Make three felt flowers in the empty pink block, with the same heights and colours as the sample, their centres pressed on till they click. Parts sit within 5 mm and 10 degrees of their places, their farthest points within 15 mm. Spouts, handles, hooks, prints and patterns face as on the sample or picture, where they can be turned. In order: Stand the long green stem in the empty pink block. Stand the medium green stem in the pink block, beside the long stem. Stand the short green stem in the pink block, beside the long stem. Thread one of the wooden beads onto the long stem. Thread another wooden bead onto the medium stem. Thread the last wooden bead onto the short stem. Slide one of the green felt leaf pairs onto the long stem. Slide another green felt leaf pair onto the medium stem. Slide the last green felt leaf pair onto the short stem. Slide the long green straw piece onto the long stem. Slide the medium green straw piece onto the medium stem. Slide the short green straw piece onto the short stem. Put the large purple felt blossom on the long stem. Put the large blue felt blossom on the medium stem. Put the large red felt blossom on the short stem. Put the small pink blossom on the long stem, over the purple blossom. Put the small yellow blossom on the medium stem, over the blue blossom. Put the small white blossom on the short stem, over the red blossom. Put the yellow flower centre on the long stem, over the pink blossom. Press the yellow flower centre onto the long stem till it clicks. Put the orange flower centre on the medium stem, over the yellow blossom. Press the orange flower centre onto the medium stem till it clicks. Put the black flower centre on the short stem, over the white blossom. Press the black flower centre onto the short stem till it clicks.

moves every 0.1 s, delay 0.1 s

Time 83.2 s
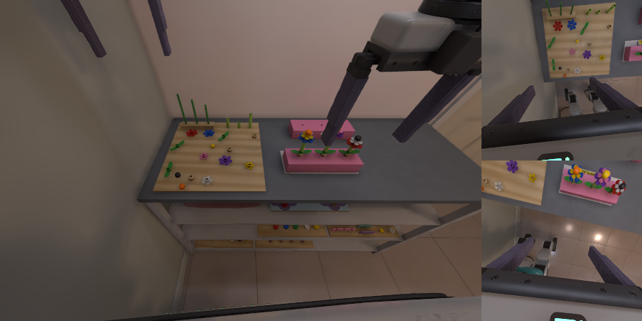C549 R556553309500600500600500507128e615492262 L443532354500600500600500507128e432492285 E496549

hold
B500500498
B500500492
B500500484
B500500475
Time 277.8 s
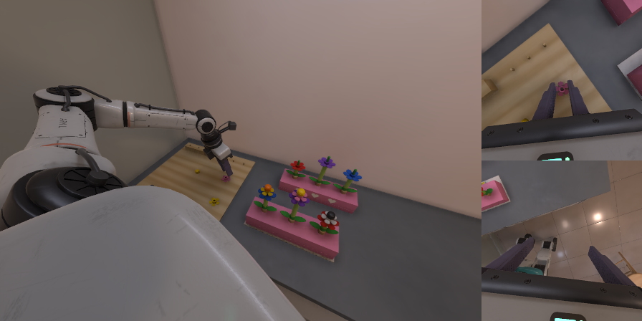C540 R596557227500600500562500422128e592495153 L487627383522596517561500421028e411538334 E551540

L497507499500495500500
L497510499500494500500
L499512499
L500512500
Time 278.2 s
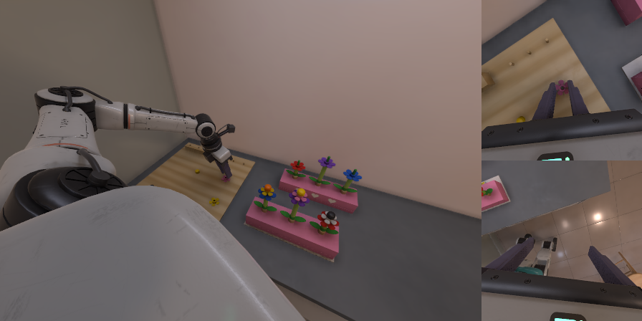C540 R596557227500600500562500422128e592495153 L486630382521596518566500425028e411538334 E551540

L499509500
L500506500
hold
hold
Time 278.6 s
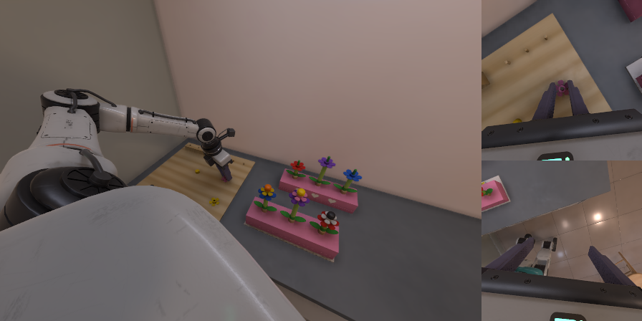C540 R596557227500600500562500422128e592495153 L486634382521596518566500425028e412539335 E551540

L500500501500499500494
hold
L500500500
hold
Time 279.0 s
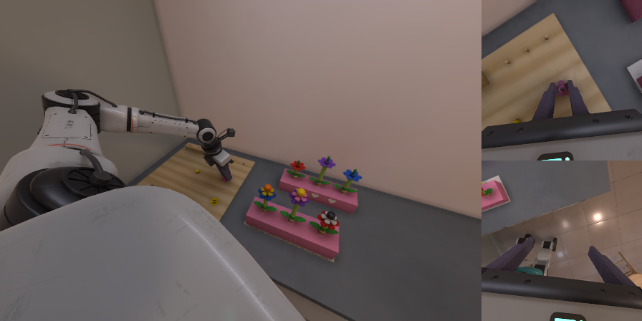C540 R596557227500600500562500422128e592495153 L485634382520596519567500426022e412540335 E551540

L500500500500501500494
hold
L500500500500500500494
hold
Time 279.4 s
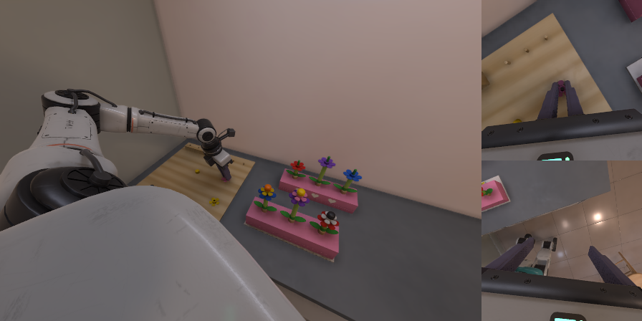C540 R596557227500600500562500422128e592495153 L486634382521596518566500425016e412540335 E551540

hold
hold
L500494500
L502486499
L510477498
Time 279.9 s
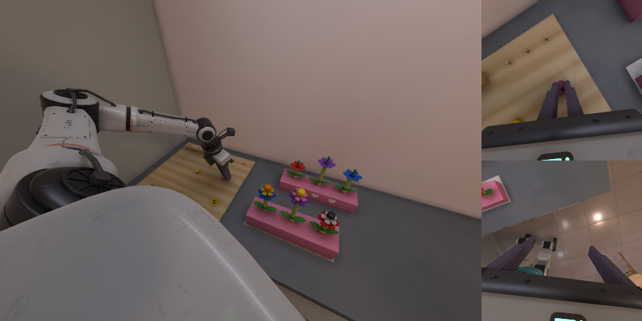C540 R596557227500600500562500422128e592495153 L486632382521596519567500425016e412539335 E551540

L520471496
L531468494
L538468493
L541469492
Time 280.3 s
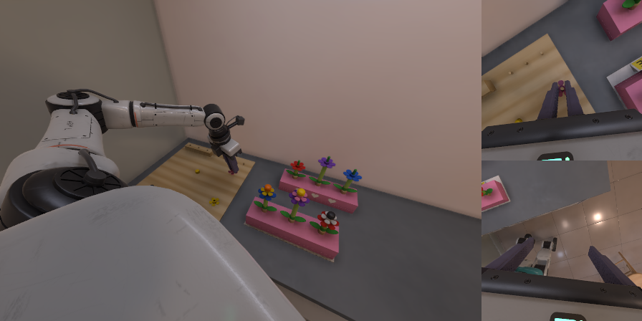C540 R596557227500600500562500422128e592495153 L496620380521596519567500426016e414541336 E551540

L543471491e528515516
L544472492
L545473492
L544475491
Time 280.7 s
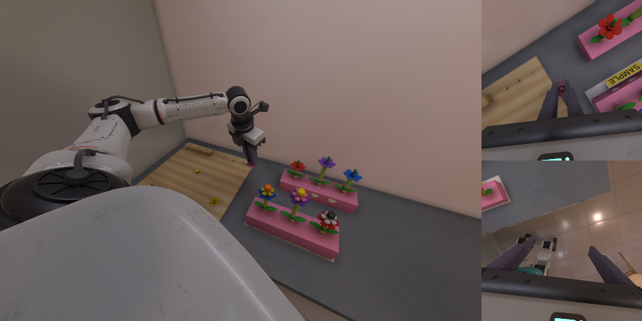C540 R596557227500600500562500422128e592495153 L515607377520596518567500425016e426547343 E551540

L545475491
L546476491
L546477491
L546477491
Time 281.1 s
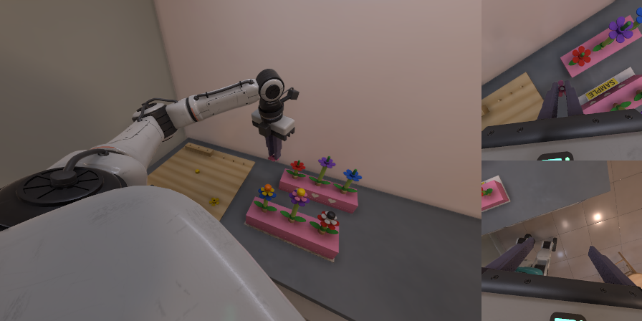C540 R596557227500600500562500422128e592495153 L534596373520596518567500425016e446551349 E551540

L546477491
L546478491
L546478491
L546479492
